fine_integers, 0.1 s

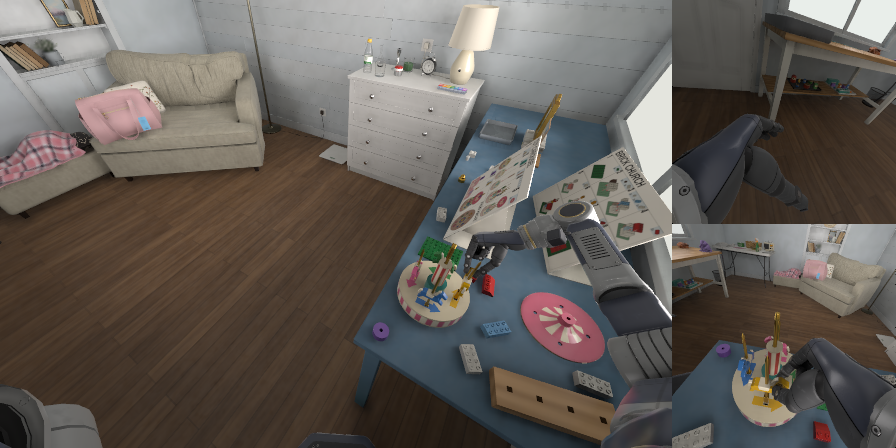R 524 -321 911, -36 34 -87, 62 78 4, 2, tips 16 33 124, 18 54 126, 6 45 63, -10 43 56, -22 42 51. L 45 438 629, 37 67 -64, 87 -49 0, 96, tips 15 12 123, 21 -106 124, 4 -106 125, -13 -107 122, -28 -104 102. Base. Head 3 45. Camera 113 4 1470, 71 4 -71, 5 -100 0
52355,-32131,91113,-8604,-25094,-2857,184,1609,3252,12420,1780,5415,12591,647,4458,6275,-995,4282,5623,-2179,4177,5111,4548,43794,62888,-21723,-12725,-10099,9600,1504,1197,12309,2111,-10566,12424,400,-10619,12530,-1256,-10690,12154,-2816,-10437,10222,0,0,0,539,7846

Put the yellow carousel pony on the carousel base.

52350,-32197,90830,-8635,-25132,-2731,0,1701,4551,12019,1908,4043,12040,644,4406,6337,-1012,4269,5600,-2113,4095,5176,4556,43798,62886,-21725,-12733,-10108,9600,1501,1195,12309,2112,-10562,12425,400,-10616,12531,-1257,-10692,12153,-2816,-10435,10224,6,3,-2,538,7846
